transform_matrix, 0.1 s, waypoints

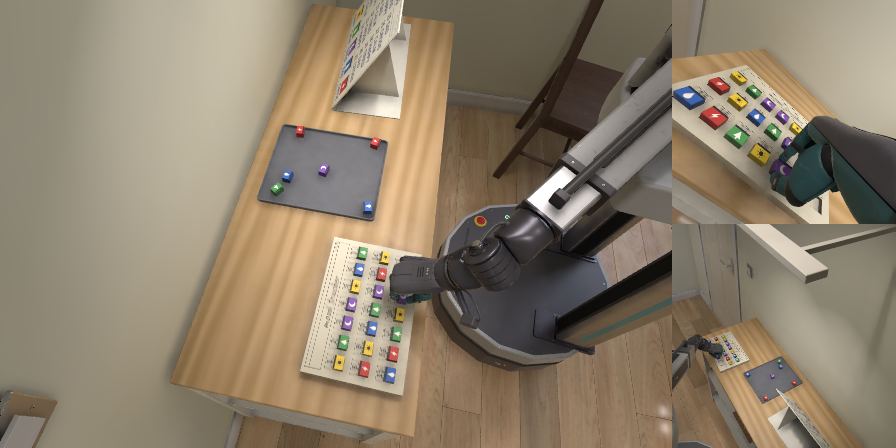R 443 461 40, 1 -2 -100, 99 11 1, 0, tips 15 34 122, 15 65 123, 7 33 70, -7 29 65, -16 31 57. Base. Camera 496 779 855, 14 -47 -87, -95 -31 1
matrix: -0.112 0.994 0.009 0.443 0.994 0.112 -0.020 0.461 -0.020 0.007 -1.000 0.040; gripper: 0.000; thumb: 0.015 0.034 0.122; index: 0.015 0.065 0.123; middle: 0.007 0.033 0.070; ring: -0.007 0.029 0.065; little: -0.016 0.031 0.057
base: 0.000 0.000 0.000

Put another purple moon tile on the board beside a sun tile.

matrix: -0.111 0.994 0.009 0.444 0.994 0.111 -0.020 0.461 -0.021 0.006 -1.000 0.037; thumb: 0.015 0.033 0.121; index: 0.016 0.065 0.122; ring: -0.008 0.029 0.063; little: -0.016 0.031 0.058
base: -0.001 0.000 0.000
